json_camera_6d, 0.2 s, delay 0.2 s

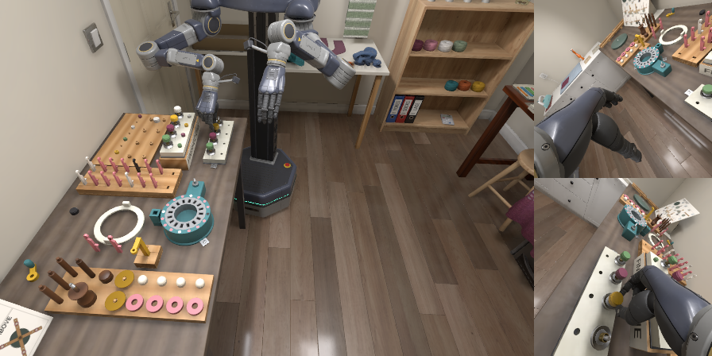R -224 -221 1195, -1 69 72, -22 70 -68, 8, tips 11 31 123, 16 62 125, 6 45 62, -10 43 56, -22 41 51. L -1 -230 959, -1 69 72, 27 -69 67, 96, tips 15 12 123, 21 -106 124, 4 -106 125, -13 -107 122, -28 -104 102. Base. Camera 1629, 1 -69 -72
{"right": {"position": [-0.224, -0.221, 1.195], "rotation": [0.976, 0.162, -0.148, -0.219, 0.702, -0.678], "gripper": 0.008, "thumb": [0.011, 0.031, 0.123], "index": [0.016, 0.062, 0.125], "middle": [0.006, 0.045, 0.062], "ring": [-0.010, 0.043, 0.056], "little": [-0.022, 0.041, 0.051]}, "left": {"position": [-0.001, -0.230, 0.959], "rotation": [-0.963, -0.200, 0.181, 0.270, -0.694, 0.667], "gripper": 0.096, "thumb": [0.015, 0.012, 0.123], "index": [0.021, -0.106, 0.124], "middle": [0.004, -0.106, 0.125], "ring": [-0.013, -0.107, 0.122], "little": [-0.028, -0.104, 0.102]}, "base": [0.000, 0.000, 0.000]}

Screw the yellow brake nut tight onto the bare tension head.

{"right": {"position": [-0.219, -0.223, 1.195], "rotation": [0.912, 0.303, -0.275, -0.409, 0.659, -0.632], "gripper": 0.000, "thumb": [0.022, 0.043, 0.120], "index": [0.016, 0.053, 0.122], "middle": [0.006, 0.045, 0.062], "ring": [-0.010, 0.043, 0.056], "little": [-0.021, 0.041, 0.051]}, "left": {"position": [0.000, -0.231, 0.959], "rotation": [-0.963, -0.201, 0.180, 0.270, -0.694, 0.668], "gripper": 0.096, "thumb": [0.015, 0.012, 0.123], "index": [0.021, -0.106, 0.124], "middle": [0.004, -0.106, 0.125], "ring": [-0.013, -0.107, 0.122], "little": [-0.028, -0.104, 0.102]}, "base": [0.000, 0.000, 0.000]}
